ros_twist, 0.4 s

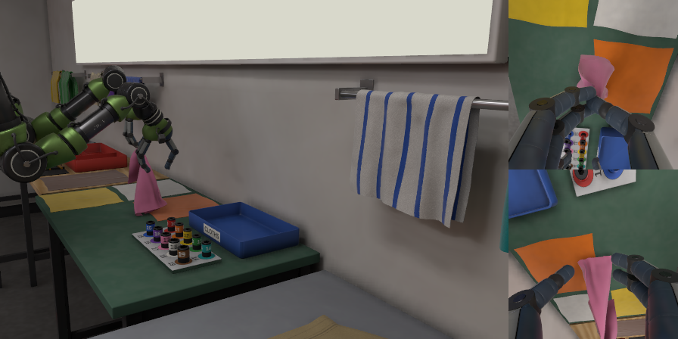R 559 -148 188, 2 20 -98, -99 12 0, 47, tips 0 -33 145, 12 31 147, -12 32 146. L 569 39 226, 0 -1 -100, 100 0 0, 0, tips 0 0 141, 12 -5 143, -12 0 146. Base. Camera 41 -1515 487, 53 82 -21, 84 -54 0

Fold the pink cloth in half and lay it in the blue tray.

right_twist: {linear: {x: -0.034, y: 0.001, z: -0.012}, angular: {x: 0.50, y: -0.07, z: -0.05}}
right_gripper: {position: 0.050}
right_thumb: {thumb_x: 0.000, thumb_y: 0.000, thumb_z: 0.000}
right_index: {index_x: 0.000, index_y: 0.000, index_z: 0.000}
right_middle: {middle_x: 0.000, middle_y: 0.000, middle_z: 0.000}
left_twist: {linear: {x: -0.033, y: 0.016, z: 0.067}, angular: {x: 0.00, y: 0.00, z: 0.00}}
left_gripper: {position: 0.000}
left_thumb: {thumb_x: 0.000, thumb_y: 0.000, thumb_z: 0.000}
left_index: {index_x: 0.000, index_y: 0.000, index_z: 0.000}
left_middle: {middle_x: 0.000, middle_y: 0.000, middle_z: 0.000}
cmd_vel: {linear: {x: 0.000, y: 0.000}, angular: {z: 0.000}}
